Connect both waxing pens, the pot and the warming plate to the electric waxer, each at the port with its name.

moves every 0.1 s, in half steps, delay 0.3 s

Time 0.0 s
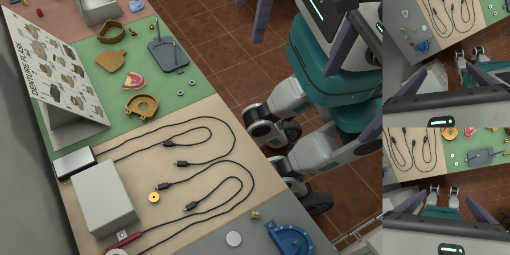C557 R531619398500600500483500599128e522564471 L563606327500600500484500599128e629558297

hold
B500500494
B500500480
B500500462
L499500501 B500500449
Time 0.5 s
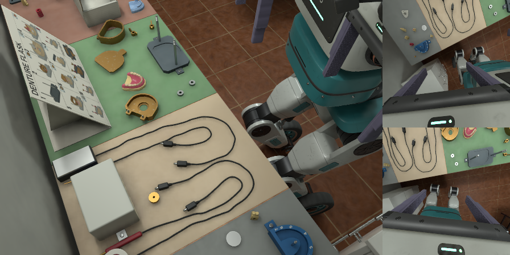C557 R531619398500600500484500599128e522564471 L563607327500600500484500599128e629558296

R500500503 B500500444
L499500502 B500500448
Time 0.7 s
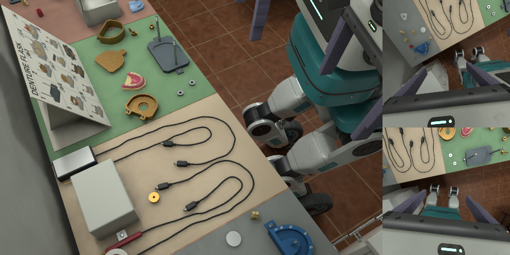C557 R531619402500600500489500599128e525564476 L558607330500600500490500599128e623558295

R500500500 B500500460
B500500477
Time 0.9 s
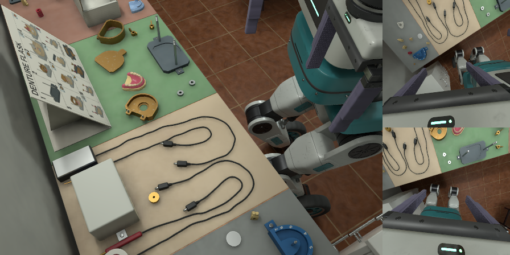C557 R530619411500600500500500600128e532564483 L550607336500600500501500600128e612558294

L501500498
R499500497 L502500497
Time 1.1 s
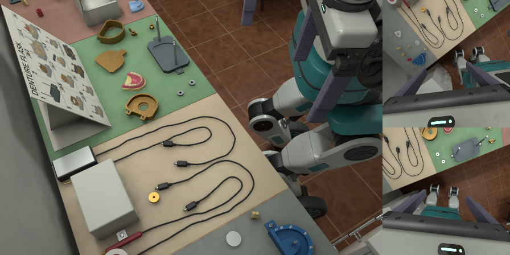C557 R530619414500600500505500600128e537564488 L546606339500600500505500600128e604557294

hold
R500500500
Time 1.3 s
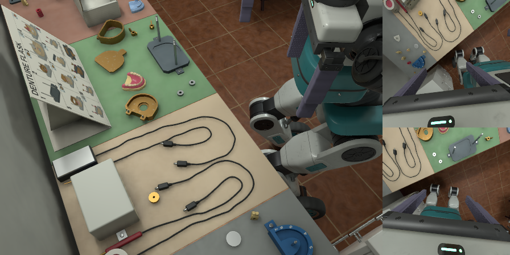C557 R530619415500600500507500600128e538564489 L545606339500600500507500600128e603557294

hold
hold
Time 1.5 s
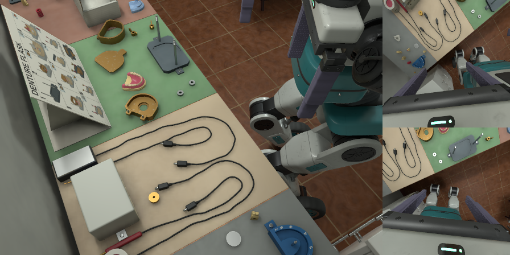C557 R530619415500600500506500600128e537564488 L546606339500600500506500600128e603558294

L484518499500500504460
L466540498500500507460
L448560496500498512460
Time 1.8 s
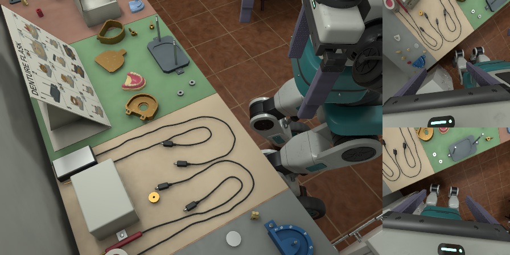C557 R530619415500600500506500600128e537564488 L546606339500600500506500600128e603558294

L437572496501498517500
L432578496501498517500e477516484
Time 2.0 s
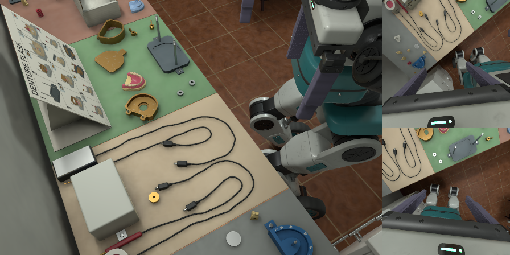C557 R530619415500600500506500600128e538564488 L542611339497600500507500600128e602559293

L432578496501498517460e474512489
L432578496500498519460e470512488
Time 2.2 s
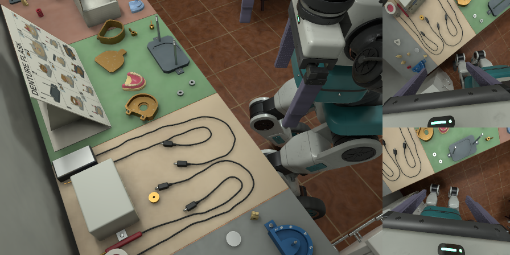C557 R530619415500600500506500600128e538564488 L537617338493600500506500600120e599561291

L432578496500498519460e467510489
L432578496500500519475e462508493
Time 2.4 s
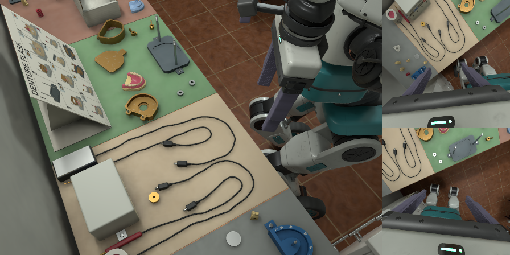C557 R530619415500600500506500600128e538564488 L528627338486599501505500600069e595562290

L431578497500500519500e457506494
L431578497502498520500e451504500
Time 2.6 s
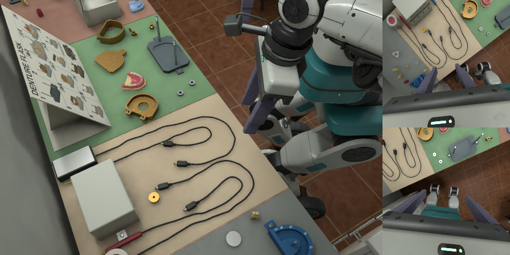C557 R530618415500600500506500600128e538564488 L522634337481598501504500600039e591563289

L435578495500498519500
L441574496501498517500
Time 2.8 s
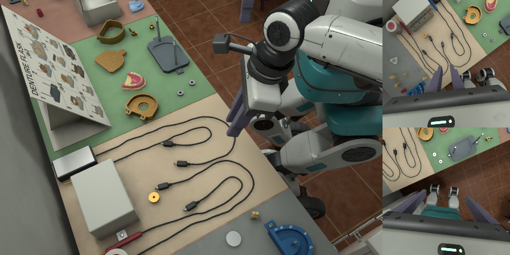C557 R530618415500600500506500600128e538564488 L515643337474597501504501600024e586563288

L449566499502498515500
L463552498502500513500
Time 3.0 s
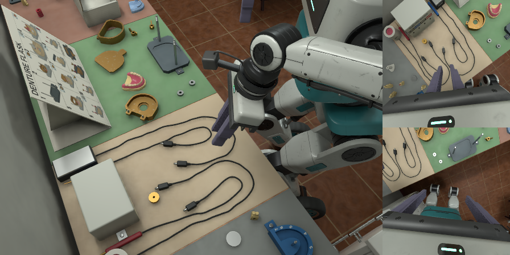C557 R530619415500600500506500600128e538564488 L506654337467594501503501600024e580563289

L477538500499500509500
L488520500
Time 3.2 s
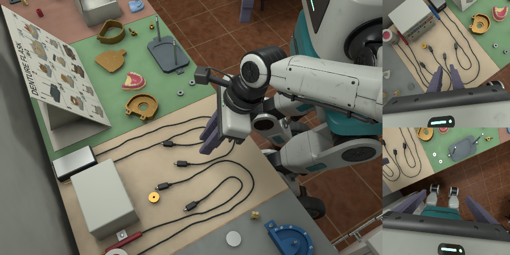C557 R530619415500600500506500600128e538564488 L500661337462592501502500600024e574564289

hold
hold
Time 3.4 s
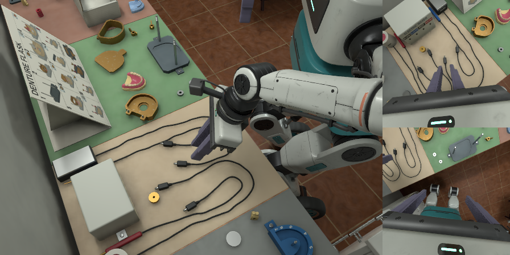C557 R530619415500600500506500600128e537564488 L497666336459591501503500600024e570566290

hold
L494508499
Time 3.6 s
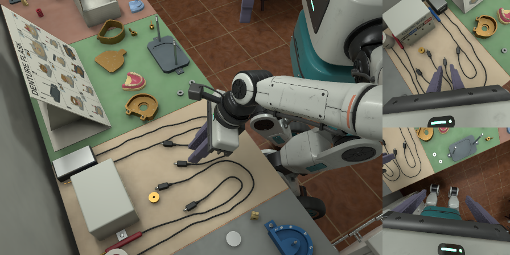C557 R530619415500600500506500600128e537564488 L497667336458591501502500600024e569566290

L488518497500502500500
L483526497500504500500
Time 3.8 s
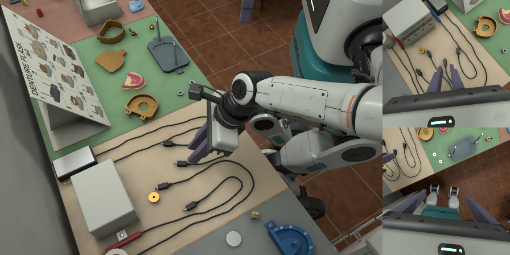C557 R530619415500600500506500600128e537564488 L497666336458591501502500600024e569566290

L480532497500504500500
L482534498502504501500
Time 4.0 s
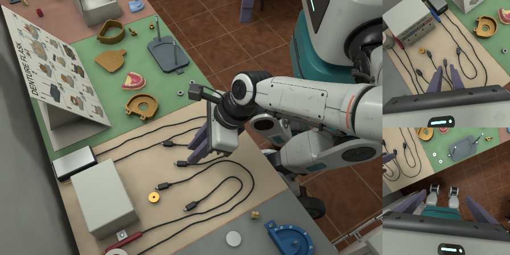C557 R530619415500600500506500600128e537564488 L496668336458591501503500600024e567567290

L484534499
L488528500500502500500
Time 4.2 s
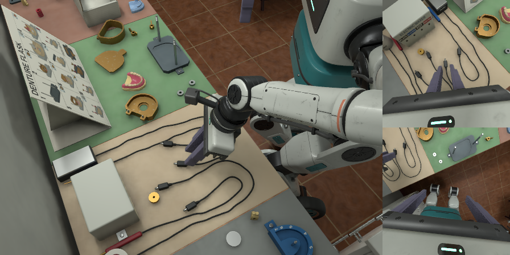C557 R530619415500600500506500600128e537564488 L494671336458591501504500600024e564568290

L490518501
hold
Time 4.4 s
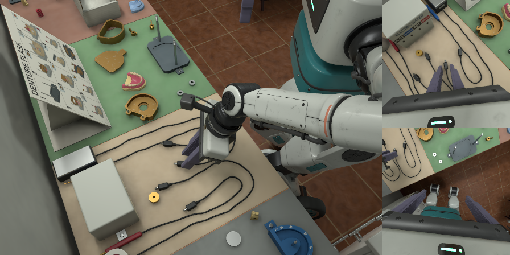C557 R530619415500600500506500600128e538564489 L492676336458591503506500600024e562570290

hold
L500502500500500500476
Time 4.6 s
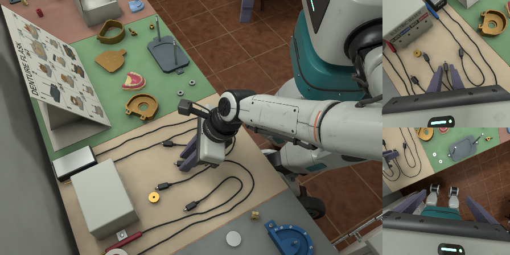C557 R530619415500600500506500600128e538564489 L491678336458591503506500600024e559571290

hold
hold
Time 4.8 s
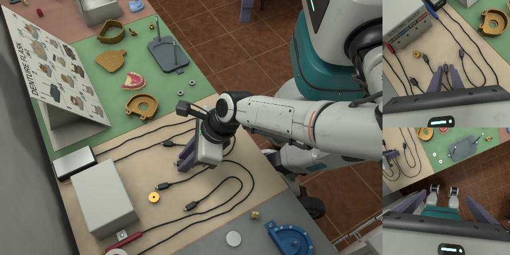C557 R530619415500600500506500600128e538564489 L490678336458591503506500600024e559571290

hold
hold
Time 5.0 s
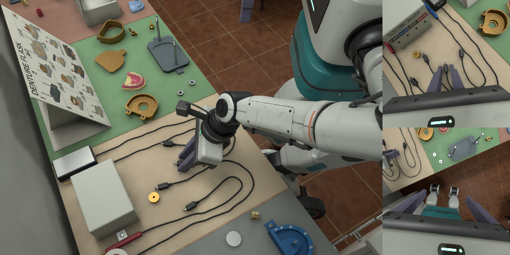C557 R530619415500600500506500600128e538564489 L490678336458591503506500600012e559571290

hold
L497486493499494502500
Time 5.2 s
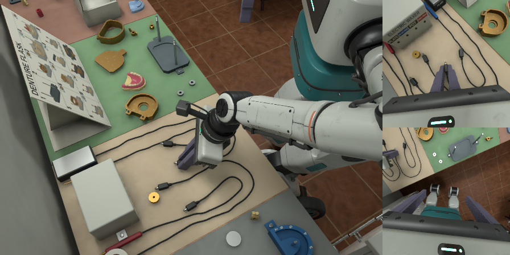C557 R530619415500600500506500600128e537564489 L490678336458591503506500600012e559571290

L491470485499488502500
L482462472500480500500
L472462457500470500500
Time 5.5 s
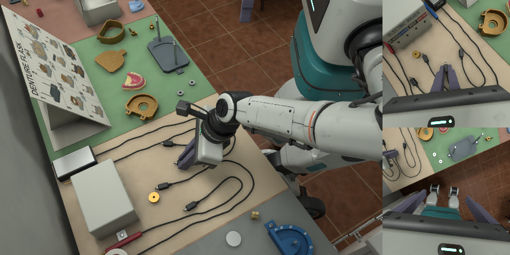C557 R530619415500600500506500600128e537564488 L490677335458591502505500600012e560571290

L465474446500466500500
L463488442500464500500
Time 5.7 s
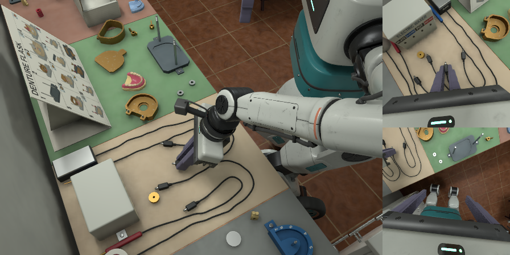C557 R530619415500600500506500600128e537564488 L487672331458591498494500600012e562569290

L462496439500464500500
L463498442500466500500
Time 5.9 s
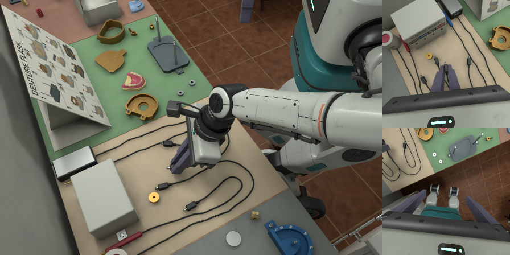C557 R530619415500600500506500600128e537564488 L485669327458591494484500599012e562568291

L463500446499470502500
L465502455497476501500
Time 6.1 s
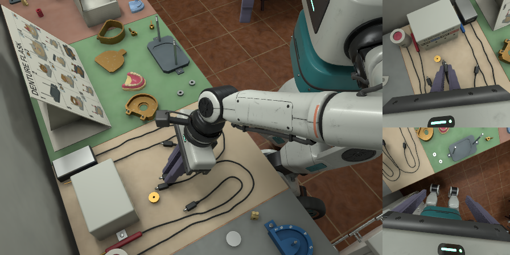C557 R530619415500600500506500600128e537564488 L480669320460591488470500596012e560568292

L471504468497486501500
L478504482
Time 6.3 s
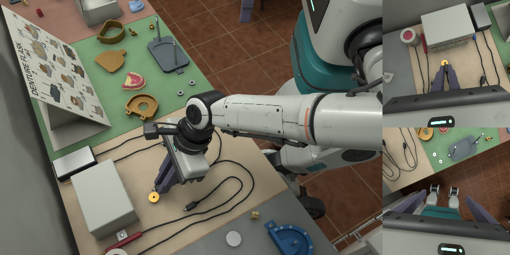C557 R530619415500600500506500600128e538564489 L476669314462591483459500591012e557568293

L488504493
hold
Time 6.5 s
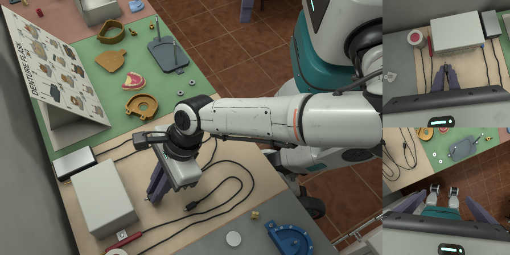C557 R530619415500600500506500600128e538564489 L473670310463591480454501589012e555569295

hold
hold
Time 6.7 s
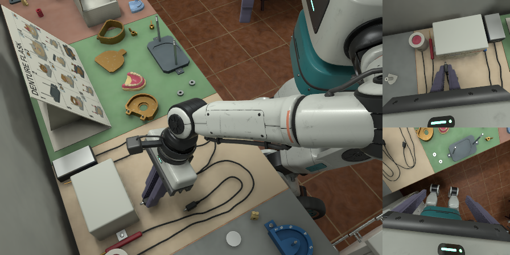C557 R530619415500600500506500600128e538564489 L471670309463590480454501589012e554569295

L493500496
L484498492
L485500493
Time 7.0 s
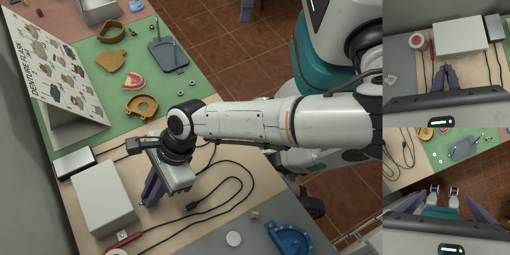C557 R530619415500600500506500600128e538564489 L471670309462590480454501589012e554569295

L490500494
L490498494
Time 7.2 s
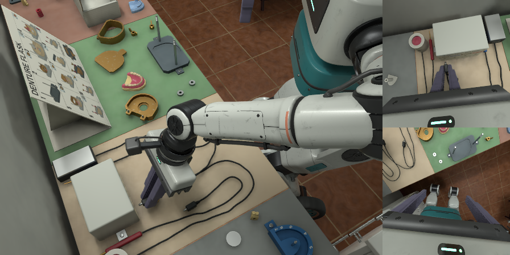C557 R530619415500600500506500600128e537564488 L470670308463590480454500589012e553570295

L487498494501500503500
L482496491499500506500
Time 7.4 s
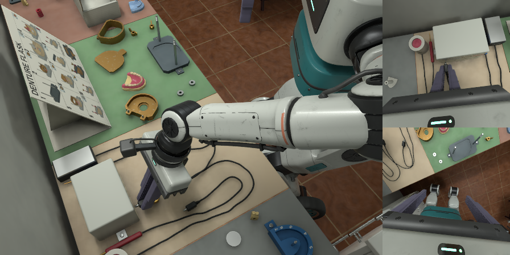C557 R530619415500600500506500600128e537564488 L469670307463591480454501589012e552570295

L479494492
L477494491497500505500
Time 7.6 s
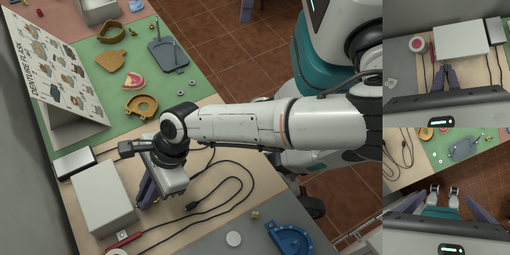C557 R530618415500600500506500600128e538564489 L468670307463591480454501589012e552570295

L477494491
L476494490497500508500
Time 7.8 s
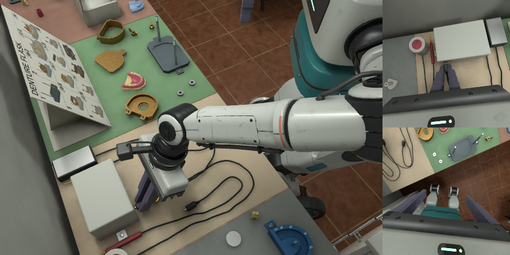C557 R530618415500600500506500600128e538564489 L467670306462590480453500589012e552571295

L472494488496502510500
hold
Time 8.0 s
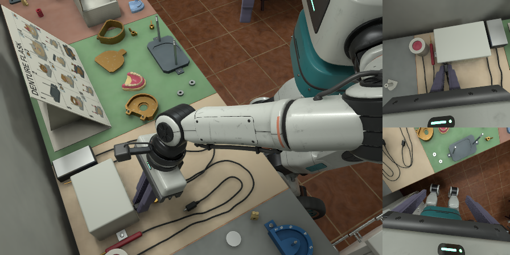C557 R531618415500600500506500600128e538564489 L467670306463591480453501588012e551571296

hold
L484496492497500508500
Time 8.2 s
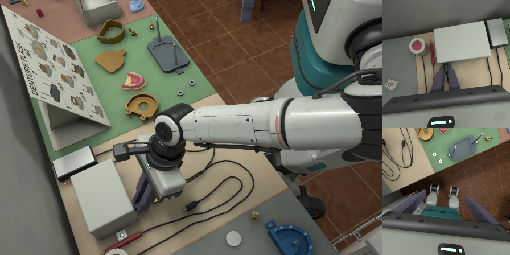C557 R531618415500600500506500600128e538564489 L467670306463591480453501588012e551571296

L492498497500500504500
L500498500
L503500502499502502500
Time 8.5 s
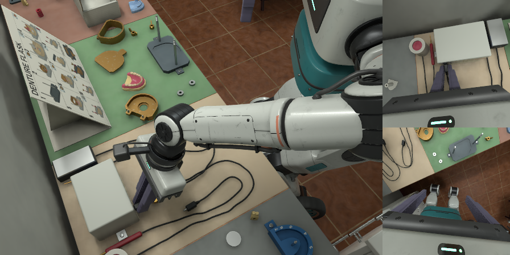C557 R531618415500600500506500600128e538564489 L467670306463591480453501588012e551571296

L503500502500502500500
hold
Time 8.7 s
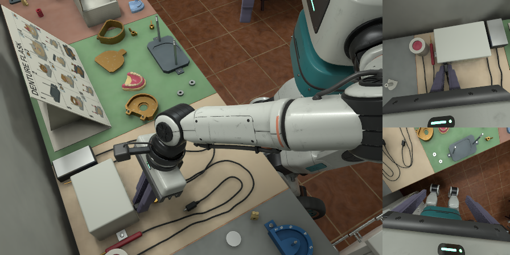C557 R530619415500600500506500600128e537564488 L467670306463591480453500588012e552570295

hold
L503500502501500498513
